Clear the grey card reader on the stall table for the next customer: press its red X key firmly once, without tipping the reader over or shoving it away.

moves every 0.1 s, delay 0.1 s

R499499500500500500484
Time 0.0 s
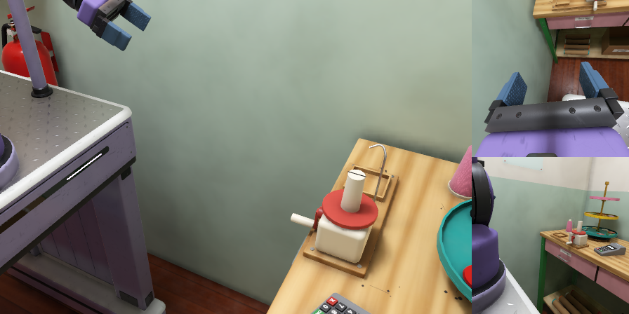C536 R448583477581556484477505403094e385464439

R507499502
R519498505500502501470
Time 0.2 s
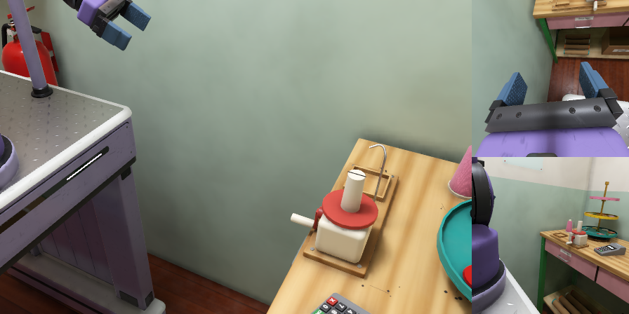C536 R448583477581556484477505403082e385464439

R531500499501503503500
R539503485502504504484
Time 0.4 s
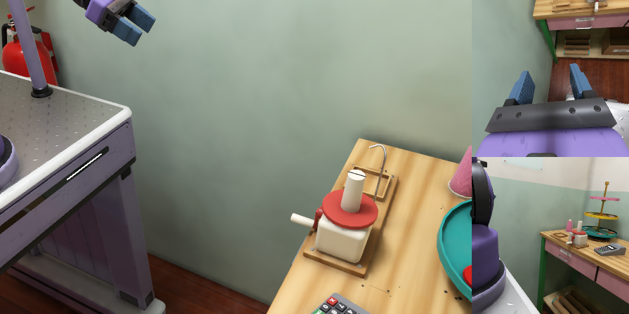C536 R453583478580557482475505403063e386464440

R541507472501504504500
R539508467501504503485
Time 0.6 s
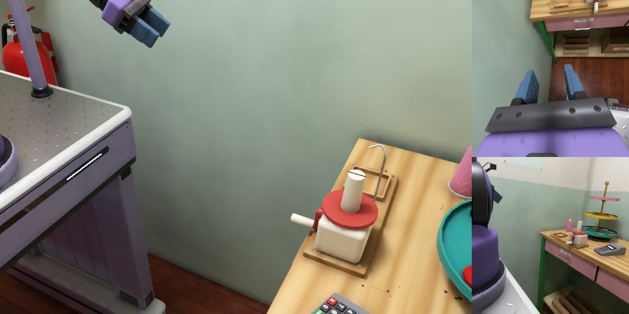C536 R462584473577560481472506404047e389465440

R537509464501504503500
R534509463501504503484
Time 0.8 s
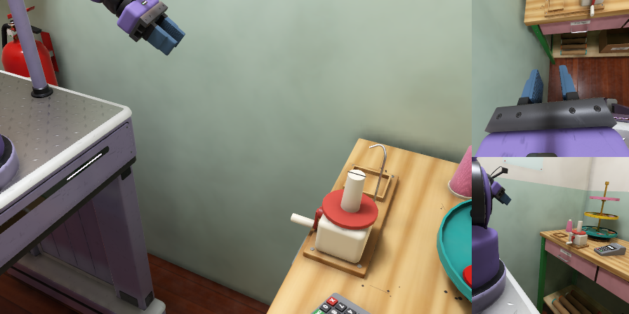C536 R471586466575562479469506405032e393465440

R534509460501504503500
R532510460502504503485
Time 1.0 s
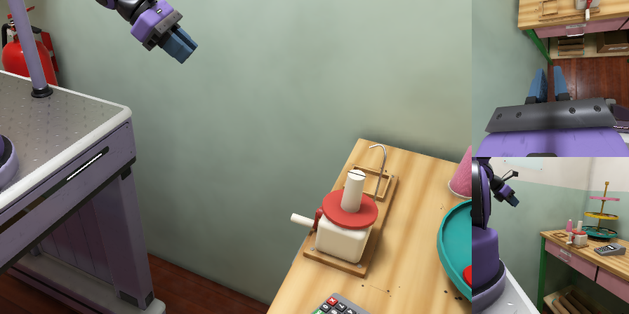C536 R478588458573564477466505406015e397466440

R531510459502504504500
R529510459501504504500
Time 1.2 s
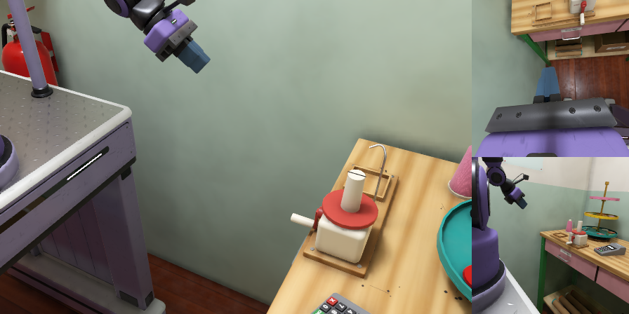C536 R486591449571567476463506407000e402467439

R528511459501504503500
R528511458501504503500
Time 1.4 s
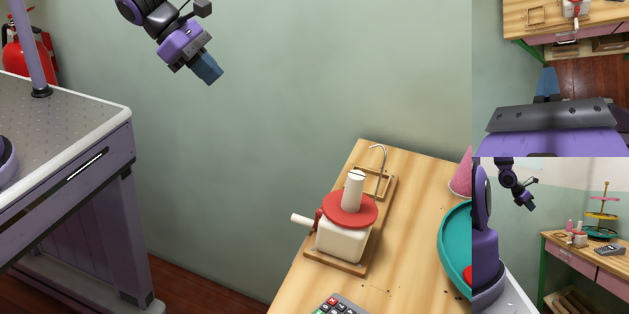C536 R492593440568569474460505409000e407468438

R528511457501504503500
R527512457501504503500
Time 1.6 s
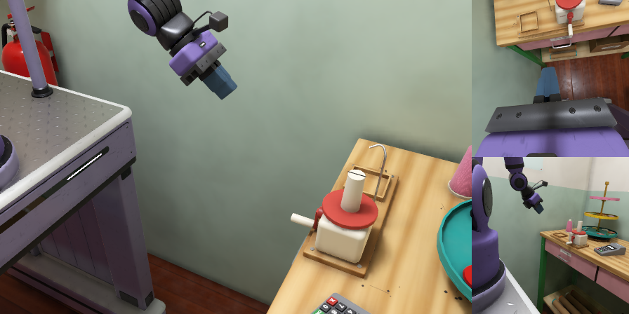C536 R498596431565571473457505410000e412470437

R526512457501504503500e529511494
R525512458501504503500e529512492
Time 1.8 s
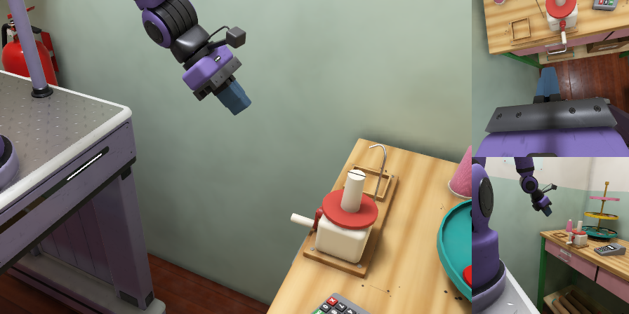C536 R504599421563573472454505411000e419472436

R525513456501504503500e531513488
R524514456501504503500
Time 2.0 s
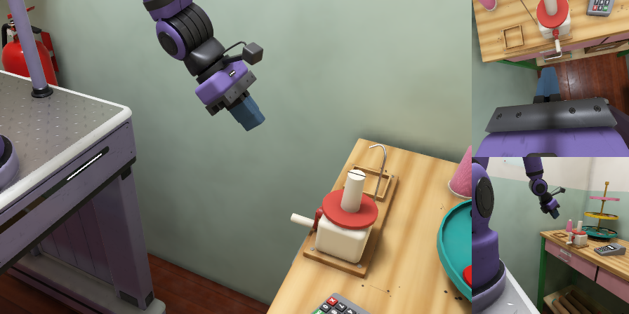C536 R510602412560574470451504413000e425474434

R524514457501504504500
R524515457501504504500
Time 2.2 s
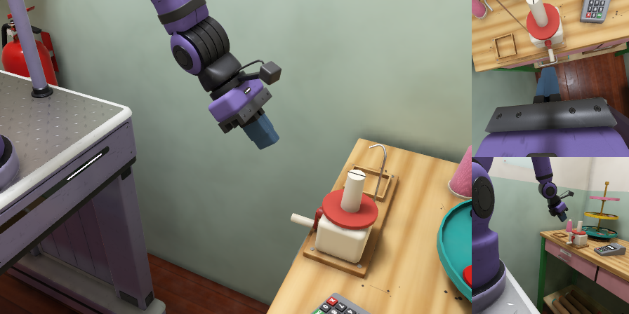C536 R516605402557576469449504414000e432477431

R524515457501504503500
R522515458501504503500
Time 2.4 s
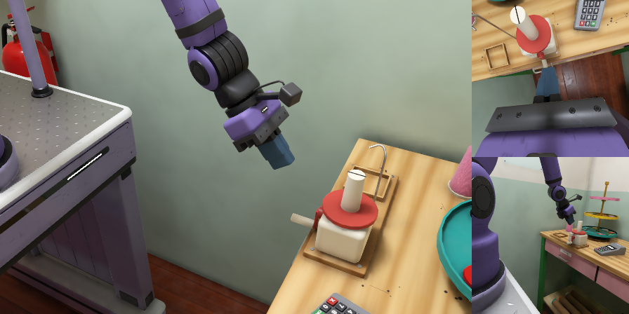C536 R521609393554578468446503416000e439481427

R523517457502504503500
R523519458502504503500
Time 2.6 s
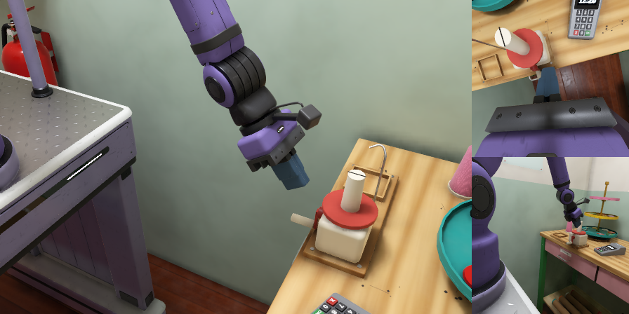C536 R526612383551580468444502418000e445485423

R522520459501504503500
R521522460501504503500
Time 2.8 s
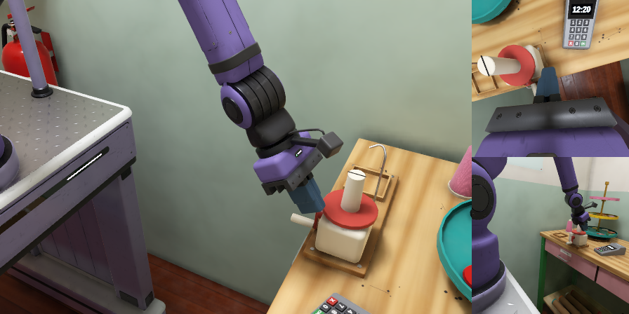C536 R532617374548582467441502419000e452490419

R517523464501503503500
R513524470500503503500
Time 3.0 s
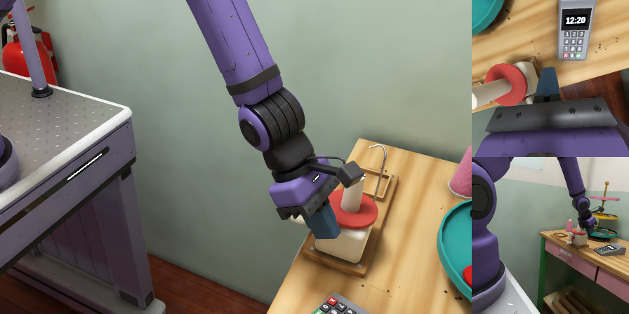C536 R536622365545583467439501421000e458496416

R508520481
R503514490500501500500
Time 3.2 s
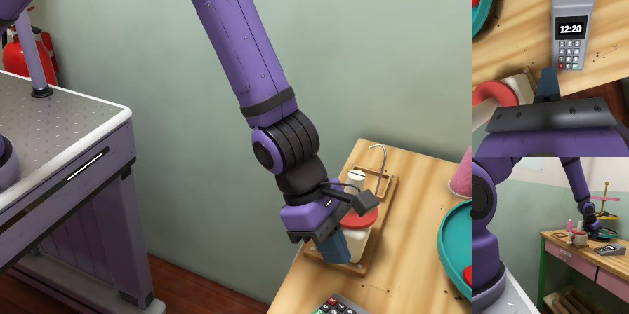C536 R539628360542584466437500422000e464502413

R499508495
R499504500
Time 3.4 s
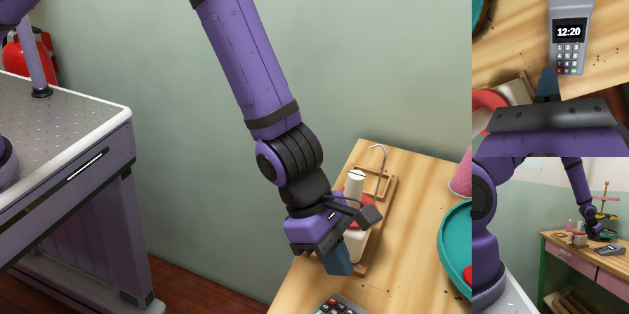C536 R539630358542584466437500423000e466505411

R499501501500500500500
hold
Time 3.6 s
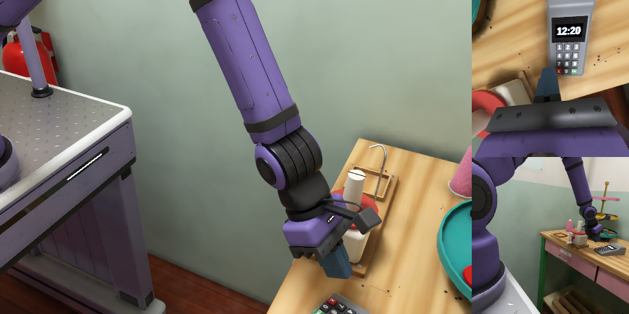C536 R539631358542584466437500423000e466505409

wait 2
R499499500
R499498500
hold
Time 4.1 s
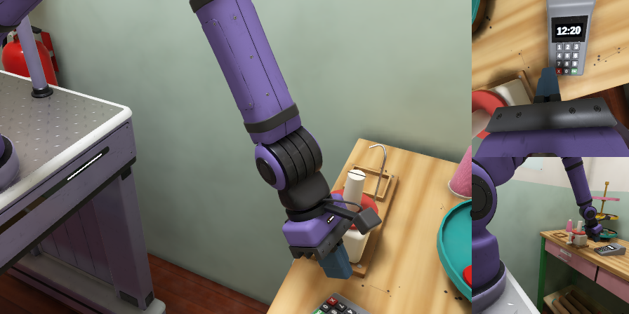C536 R539631358542584466437500423000e466505409

R498498501
hold
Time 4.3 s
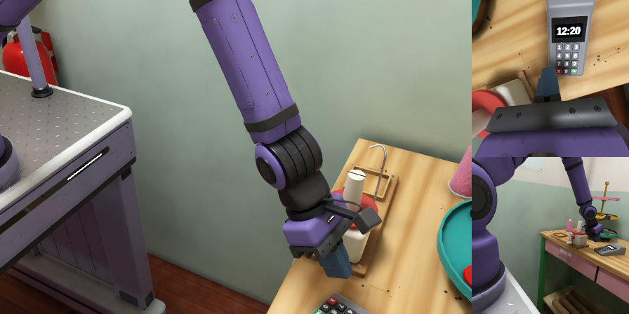C536 R539631358542584466437500423000e466505409

hold
R500500500
R500504497
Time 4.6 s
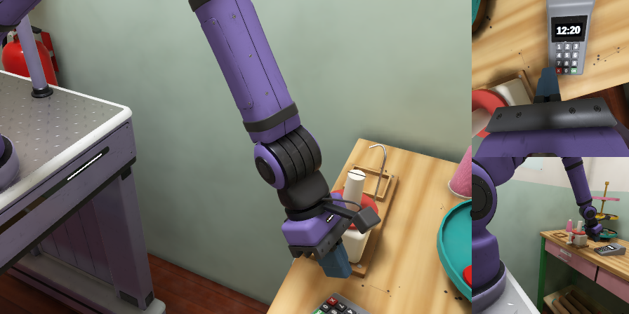C536 R539631358542584466437500423000e466505409

R501508493501500501500
R501513492
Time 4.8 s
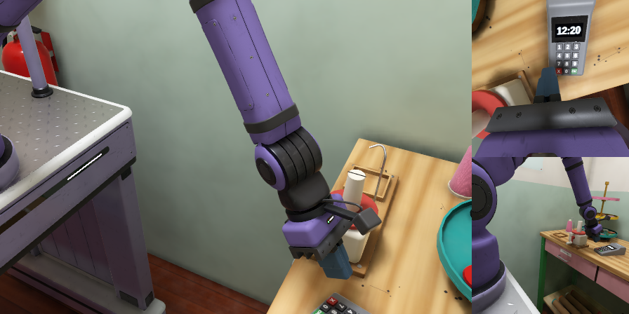C536 R539632357542584466437500423000e467506409

R502516493
R501514496
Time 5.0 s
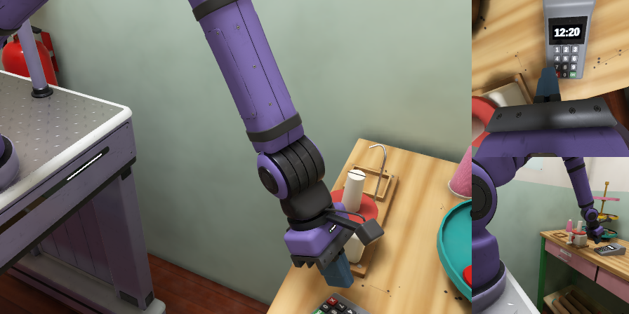C536 R540635355541585467437500423000e468508406

R500510497
R501506499
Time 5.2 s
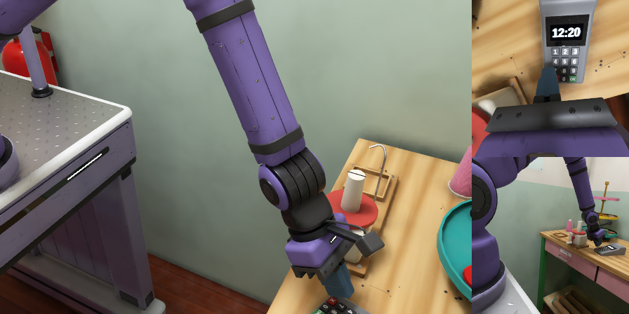C536 R540639354541585467437500423000e470510403

R500505499
R500504500
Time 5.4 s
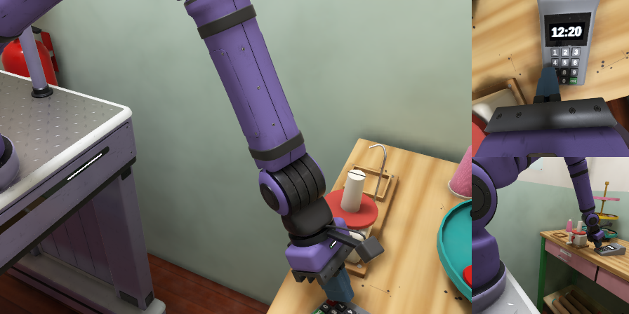C536 R540640354541585467437500423000e470511402

R499503500
R499503500
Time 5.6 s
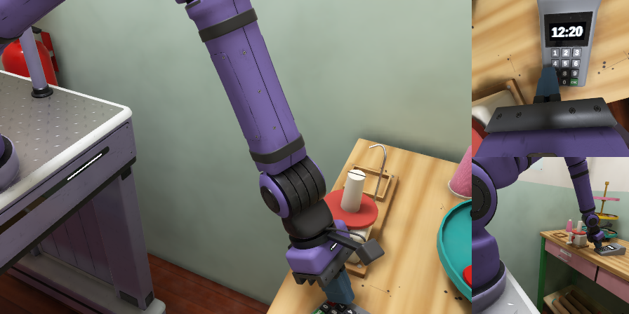C536 R541641354541585466437500423000e471512401

hold
hold
R498495501
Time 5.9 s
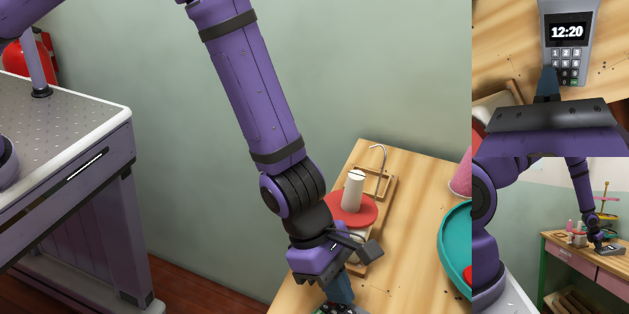C536 R541641354541585467437500423000e471512401

R497486503500500500540
R494473505500500500540
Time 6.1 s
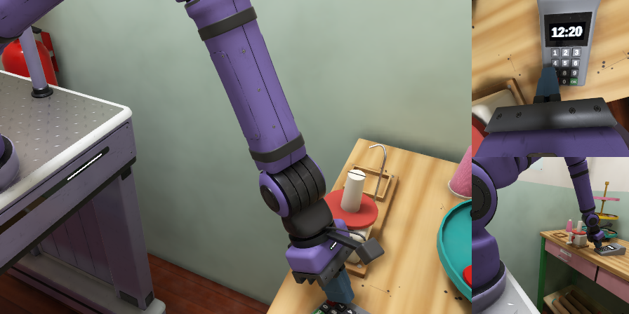C536 R540640354541585467437500423000e470511402

R492463506500500500540
R489455509500500500540
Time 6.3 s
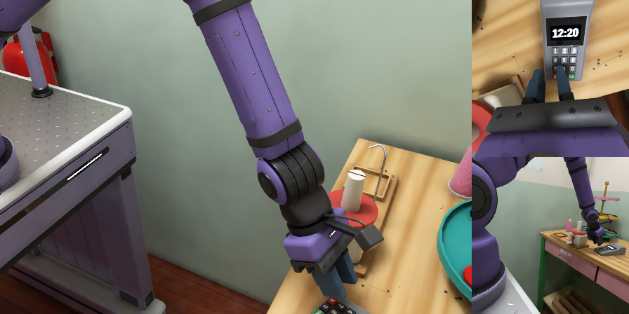C536 R539633355541585467437500423034e468508405

R487452510500500500540
R487458509500500500532e477475524
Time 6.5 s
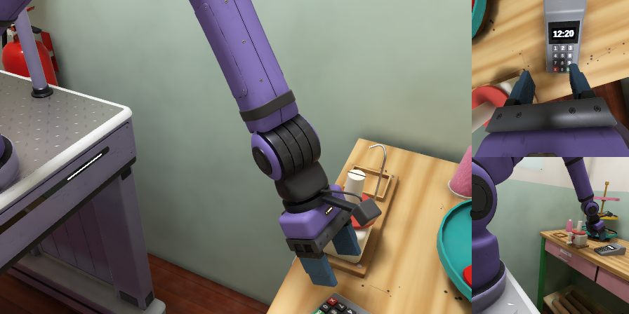C536 R537624357541585467437501423072e464502411

R489466507
R494482504
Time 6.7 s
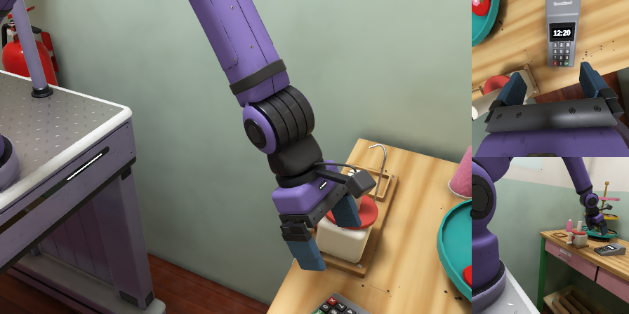C536 R534615359541585467437501423094e458496416

R498493502
R499499500
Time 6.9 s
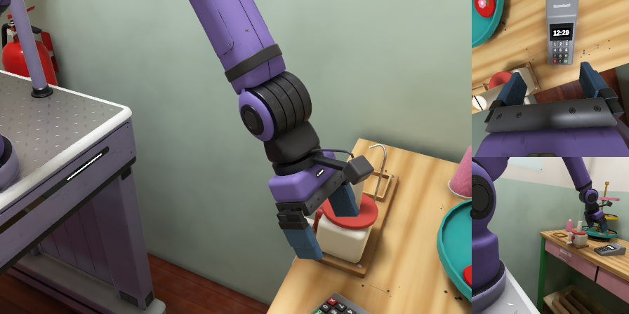C536 R533612360541585467437501423094e455493419

hold
hold
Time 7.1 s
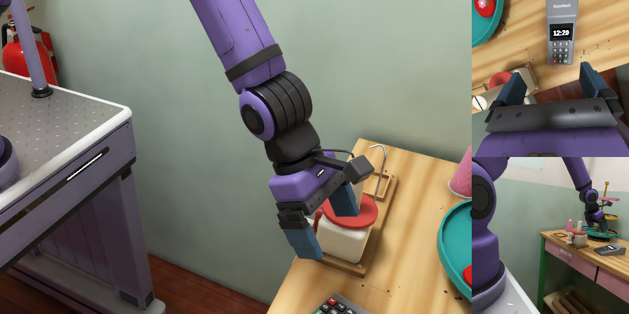C536 R533612360541585467437501423094e455494419

hold
hold
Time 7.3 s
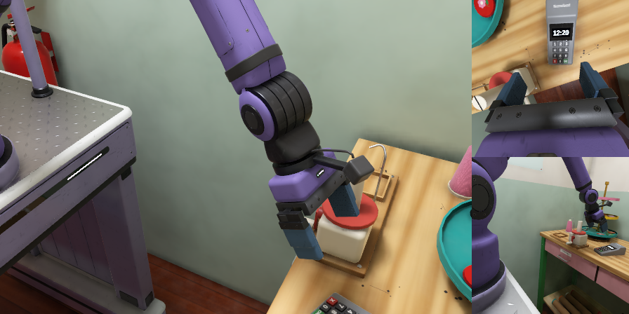C536 R533612360541585467437500423094e455494419

hold
hold
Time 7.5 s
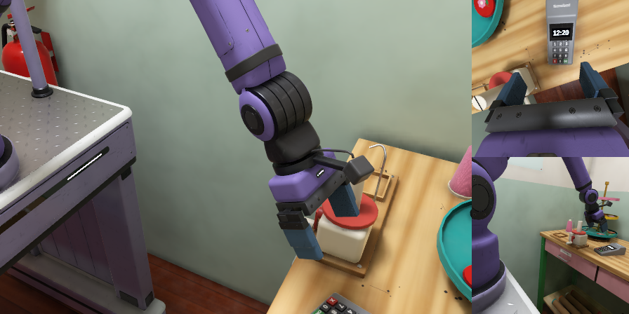C536 R533612360541585467437500423094e455494419

hold
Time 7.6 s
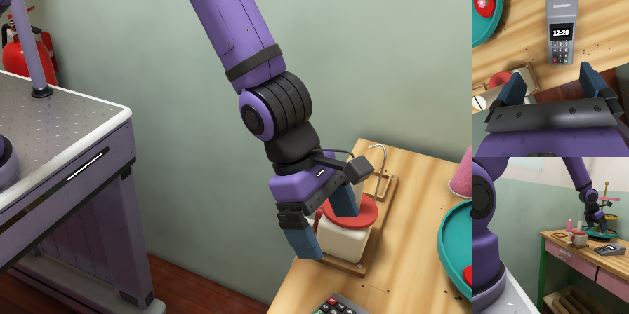C536 R533612360541585467437500423094e455494419

hold
hold
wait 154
done
